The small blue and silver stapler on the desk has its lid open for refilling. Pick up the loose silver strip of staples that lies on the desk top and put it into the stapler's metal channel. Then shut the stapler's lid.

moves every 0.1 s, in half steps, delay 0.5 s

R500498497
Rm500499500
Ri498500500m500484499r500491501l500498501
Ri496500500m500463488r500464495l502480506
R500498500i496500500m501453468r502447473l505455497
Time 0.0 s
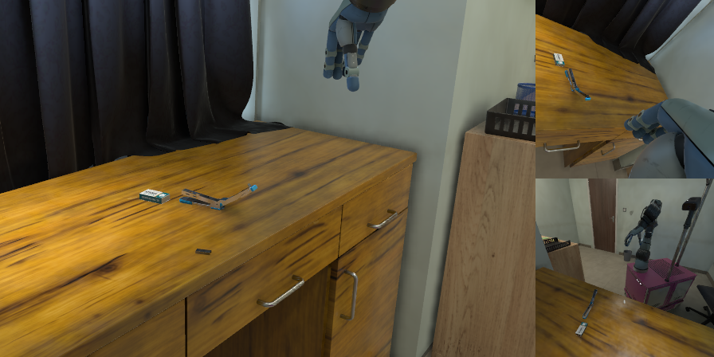C519 R526529450500600499483501598081t513490603i518589604m503590605r489590602l476588586e625474374

Ri497500500m502465463r502457456l506449473
Rm501485473l503468461
Rm501496489l502490471
Rm500499495l500500486
Rt500501500m500500496r500501496
R494506499500502500500t500508501i500492501m500500497r500501496
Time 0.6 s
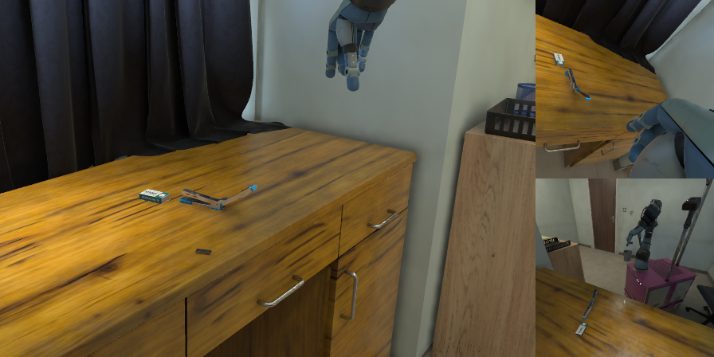C519 R526529450500600499483501598064t513490603i514589604m504544584r490542587l479553589e625474374

R487516503500504500500t500511498i500489497
R472534510500508500500t500514492i500486490
R456552518500512500500t500513487i500488487
R444566523500516500500t500510489i500490490
R439572524503516500500t501510494i501490496
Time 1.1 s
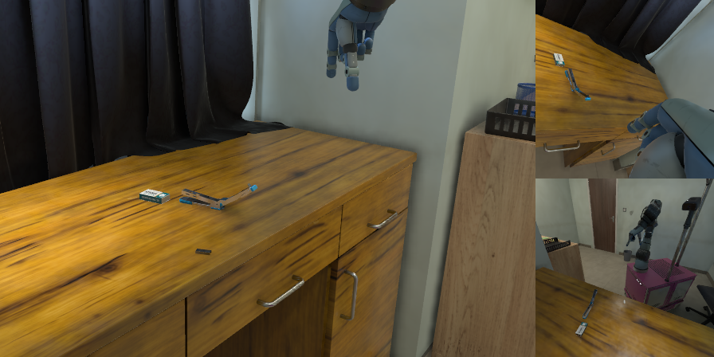C519 R526529450500600499483501599059t513490603i513588604m505537563r491533557l482532551e625474374

R440572521503516500500t501510497i501490499
R440572521500516500500t501511499
R439574524500516500500t500505499i501496499m500500499r500500499l501501499
R441574523500516500500t499498500i500497500m501500500r501500500
R443574521501516502500t500502500i500499500m500500501
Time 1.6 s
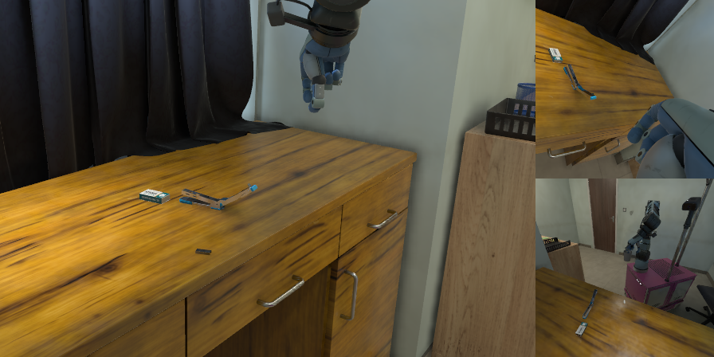C519 R515543454500600499494501600029t513510592i513567592m505537562r491534555l482532551e615473385

R445576522501516502500t500503498i501491497m500500499r500500499l500500499
R444578523500516500500t500502500i500498500m499500500r499500500l500500501
R445578522500514500500t501503499i501496499l500499500
R453572518501512502500t501510497i501493497m500500498r500500498l500500499
R459566516501512502500t501501501i500502501m500500501r500500501l500500501
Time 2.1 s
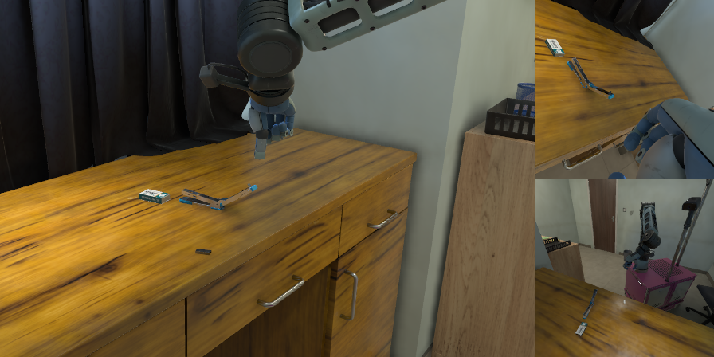C519 R499563461500600499509501600015t514519590i514557591m506536562r492534555l482533550e595478406

R468548511500508500500m500500501r500500501l500500501
R479530507502504499500t500495502l500500501
R493514504
R499504498
hold
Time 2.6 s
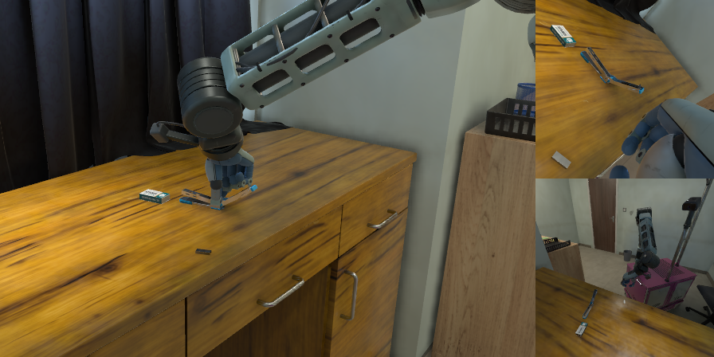C519 R484584467500600500523500597003t515527588i516550589m505536561r492534554l482533549e574489421

hold
hold
hold
R502496499
R503494497
hold
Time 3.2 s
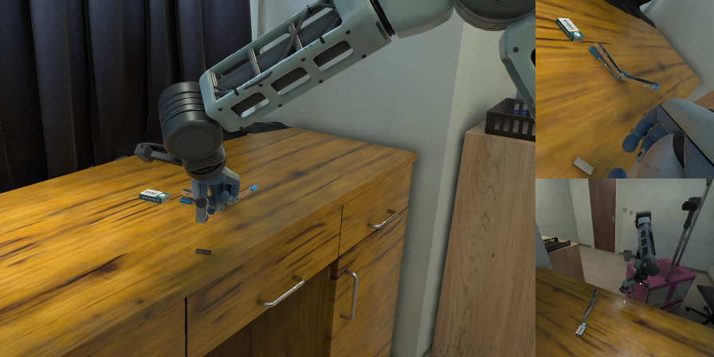C519 R480591469500600500526500597010t515523590i515555591m505536562r491534556l482533550e566494424

hold
R500500500
R498516504500498500500
R496534508500494500500
R496550511500490500500
R495556512500490500500
R498552510
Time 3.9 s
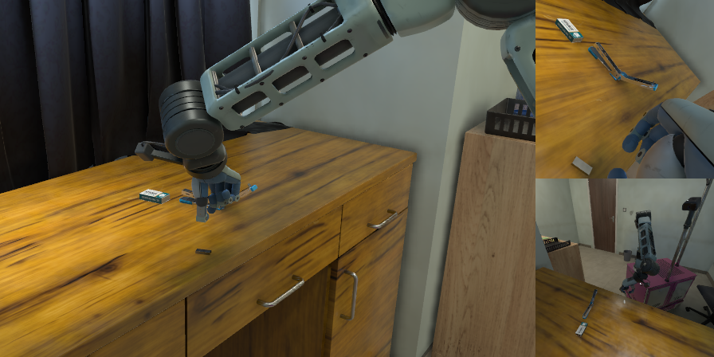C519 R480590469500600500526500597010t515523590i515555591m505536562r491534556l482533550e566494424

R500540503
R502530499
R502522499
R502512499
R502506499
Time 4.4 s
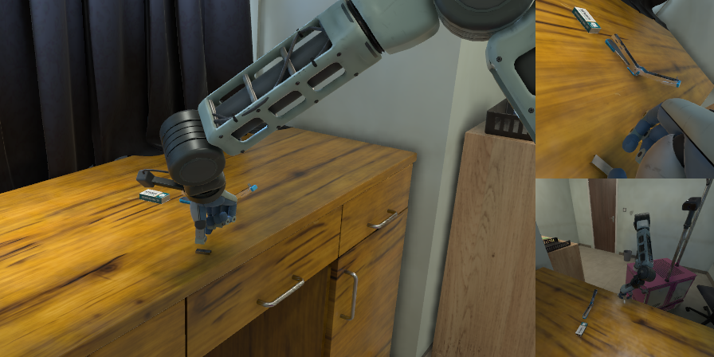C519 R479602472501600500520500598010t515523590i515555591m505536562r491534556l482533550e562498427

R502506499500498500500i499501501
hold
R502506499500500500500t500500501
hold
R502504499i499501502
